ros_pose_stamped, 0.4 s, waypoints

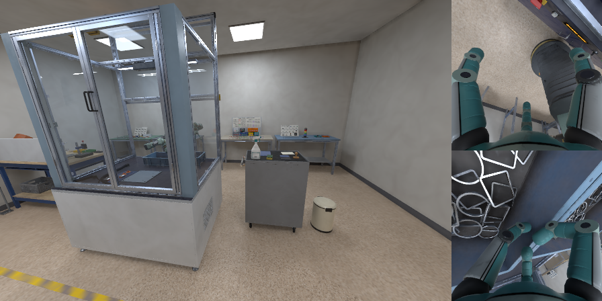R 527 -401 101, 41 21 -89, 79 40 46, 9, tips 0 0 147, 16 9 109, -16 10 108. L 480 107 258, 0 0 -100, 0 -100 0, 142, tips 0 82 147, 71 -41 147, -71 -41 147. Base. Camera 2400 -1533 710, -60 76 -26, 79 61 -3
right_pose: {position: {x: 0.5271, y: -0.4005, z: 0.1009}, orientation: {x: 0.507, y: 0.828, z: 0.205, w: 0.123}}
right_gripper: {position: 0.0093}
right_thumb: {thumb_x: 0.0000, thumb_y: 0.0004, thumb_z: 0.1473}
right_index: {index_x: 0.0160, index_y: 0.0093, index_z: 0.1086}
right_middle: {middle_x: -0.0163, middle_y: 0.0098, middle_z: 0.1080}
left_pose: {position: {x: 0.4799, y: 0.1069, z: 0.2577}, orientation: {x: -1.000, y: -0.001, z: 0.001, w: 0.001}}
left_gripper: {position: 0.1421}
left_thumb: {thumb_x: 0.0000, thumb_y: 0.0820, thumb_z: 0.1466}
left_index: {index_x: 0.0711, index_y: -0.0411, index_z: 0.1465}
left_middle: {middle_x: -0.0711, middle_y: -0.0411, middle_z: 0.1465}
base: {forward: 0.0000, left: 0.0000, turn_left: 0.000}

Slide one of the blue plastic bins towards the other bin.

right_pose: {position: {x: 0.5316, y: -0.3976, z: 0.1012}, orientation: {x: 0.505, y: 0.828, z: 0.208, w: 0.127}}
right_gripper: {position: 0.0146}
right_thumb: {thumb_x: 0.0000, thumb_y: 0.0090, thumb_z: 0.1419}
right_index: {index_x: 0.0161, index_y: 0.0094, index_z: 0.1086}
right_middle: {middle_x: -0.0164, middle_y: 0.0099, middle_z: 0.1079}
left_pose: {position: {x: 0.4802, y: 0.1070, z: 0.2575}, orientation: {x: -1.000, y: -0.001, z: 0.001, w: 0.000}}
